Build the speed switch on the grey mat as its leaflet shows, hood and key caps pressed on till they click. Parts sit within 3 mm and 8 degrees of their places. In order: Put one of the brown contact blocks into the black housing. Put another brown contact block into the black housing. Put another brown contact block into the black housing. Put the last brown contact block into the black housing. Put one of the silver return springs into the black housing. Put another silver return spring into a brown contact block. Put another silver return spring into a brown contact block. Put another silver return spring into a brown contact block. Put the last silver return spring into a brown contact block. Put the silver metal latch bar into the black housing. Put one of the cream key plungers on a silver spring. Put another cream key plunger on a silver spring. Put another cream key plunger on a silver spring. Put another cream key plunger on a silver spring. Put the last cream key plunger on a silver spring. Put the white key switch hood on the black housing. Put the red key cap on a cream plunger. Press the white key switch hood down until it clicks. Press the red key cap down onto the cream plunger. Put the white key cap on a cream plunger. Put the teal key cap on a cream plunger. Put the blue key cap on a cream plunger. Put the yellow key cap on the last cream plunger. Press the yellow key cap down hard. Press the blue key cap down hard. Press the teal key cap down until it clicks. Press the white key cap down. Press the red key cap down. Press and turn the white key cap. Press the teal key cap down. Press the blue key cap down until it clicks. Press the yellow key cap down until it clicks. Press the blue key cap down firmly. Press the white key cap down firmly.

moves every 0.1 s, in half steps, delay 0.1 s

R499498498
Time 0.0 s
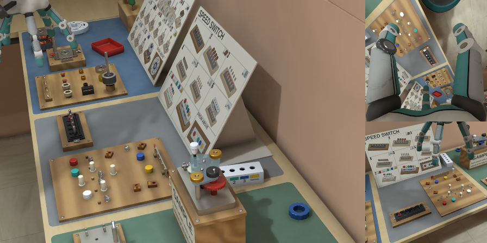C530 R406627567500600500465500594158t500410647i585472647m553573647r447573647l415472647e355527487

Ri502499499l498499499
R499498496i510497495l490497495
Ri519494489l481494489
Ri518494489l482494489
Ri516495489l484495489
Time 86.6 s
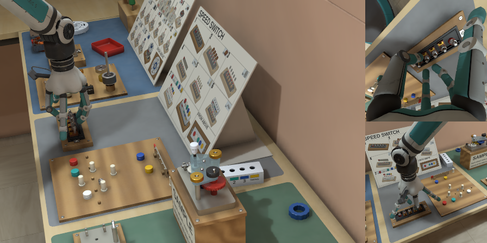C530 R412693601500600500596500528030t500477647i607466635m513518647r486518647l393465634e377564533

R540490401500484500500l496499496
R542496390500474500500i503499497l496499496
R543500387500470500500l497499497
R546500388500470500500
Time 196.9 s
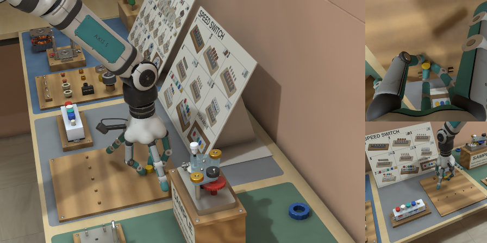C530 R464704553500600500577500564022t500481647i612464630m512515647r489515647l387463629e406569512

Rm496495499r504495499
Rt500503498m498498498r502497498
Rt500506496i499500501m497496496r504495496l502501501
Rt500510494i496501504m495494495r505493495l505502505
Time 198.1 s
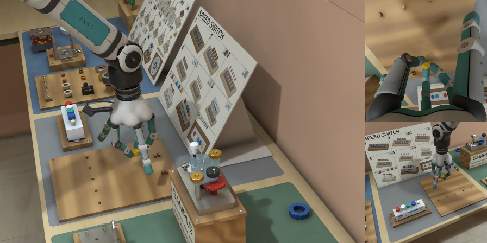C530 R455695562500600500579500562015t500484647i601467639m509512647r491512647l399467639e398561514

R417472569501522502500
R417472567501522502500
R417472567500522500500
R417472567500520500500
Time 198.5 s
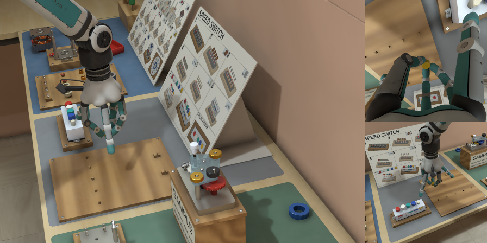C530 R436689577500600500587500549015t500484647i601467640m509512647r491512647l399467640e387557520

R418478566501520502500
R427488559501520502500
R438500549503518501500
R461512529502514499500
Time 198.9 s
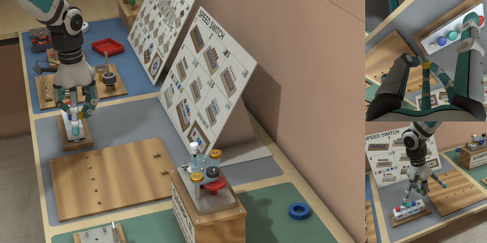C530 R418684592500600499594500534015t500484647i601467640m509512647r491512647l400467640e378556526

R483518512500508500500
R494512502
hold
hold
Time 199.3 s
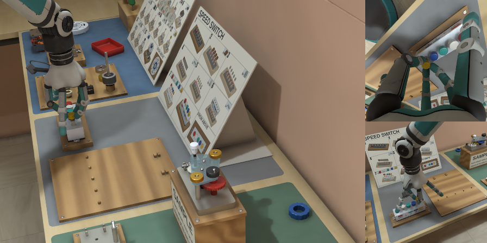C530 R413688597500600499596500527015t500484647i601467640m509512647r491512647l400467640e376558529

hold
R499502498502500499500
R501506497
R501508496
R499508496
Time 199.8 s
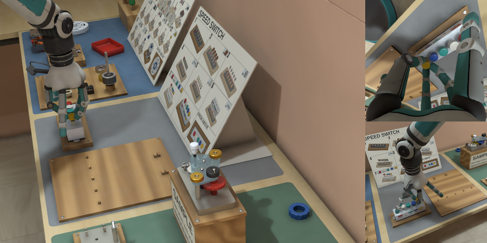C530 R413689597500600500596500527015t500484647i601467640m509512647r491512647l400467640e376559529

R499510496
R499508498
hold
R499498498
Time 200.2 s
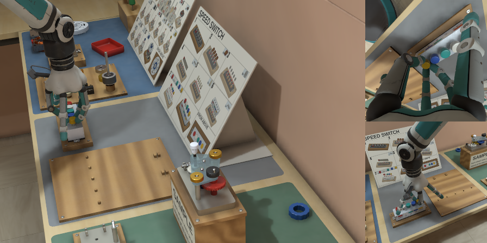C530 R413691597500600500596500527015t500484647i601467640m509512647r491512647l400467640e377560530

hold
Rr504493496l501501501
Rt500507496m496495497r503495497
R499498498t500502499m499498499r501498499l501500500
R499500498t500499500m500501500r500501500l499499500
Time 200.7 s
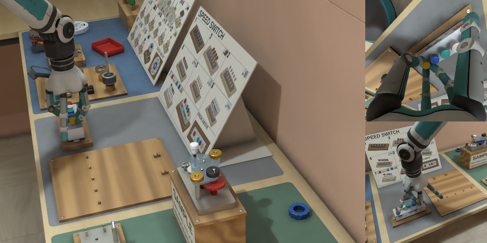C530 R413691597500600500596500527015t500484647i601467640m509512647r491512647l400468640e377560530

Rl499499499
Rt500499500m501501500r500501500
R497490497m501501500r499501500
R497480497t500498500m502502500r498502500
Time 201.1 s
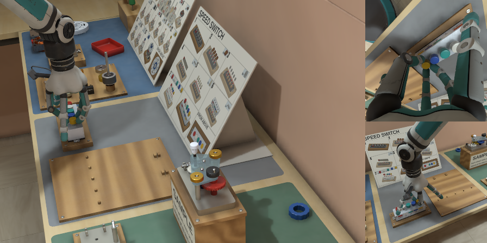C530 R413691597500600500596500527018t500482647i601467640m510513647r490514647l400467640e377560530

R497476499
R497480499i503499498m501502500l497499498
R497488499i507498495l492498494
Ri509497492l492498494
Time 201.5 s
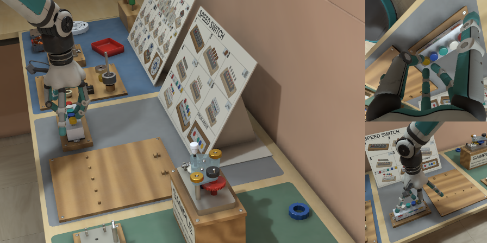C530 R413687597500600500596500527023t500480647i602467639m512515647r488515647l398466638e376558529

Ri508498494
Ri507498494l496499496
Rt500502500i506498494m498498500r502498500l495498495
Rt500506500m496495500r504495500
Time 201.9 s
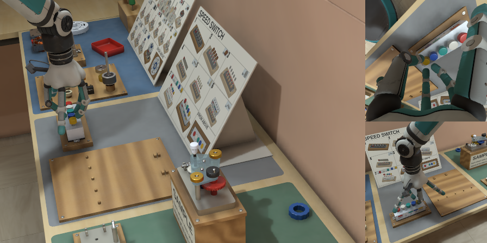C530 R413687597500600500596500527023t500480647i610464632m512516647r488516647l392465633e376558528

hold
Rt500506499m496495499r504495499l496499496
Rt500506500m496495499r504494499
Rt500505500m496495499r504495499
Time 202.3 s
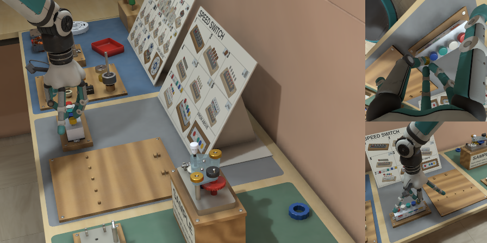C530 R413687597500600500596500527010t500487646i608465633m508511647r492510647l391464632e376558528

Rt500505500m497495500r504495500
Rt500505500m495495502r505494502
Rt500502499m495495501
Rt500509495i503499497m492492493r508492493l498499498
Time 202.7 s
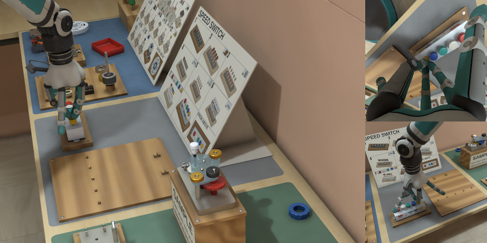C530 R413687597500600500596500527001t500493647i608465633m507507650r493507651l391464633e376558528

Rt500519488i501500499m486483486r515482487l501500500
Rt500522486i496501503m485483484r516481485l505502504
Rt500514491i491503507m488488490r512487490l509503507
R499500496t500506496i490503507m492493494r508493494l509503507
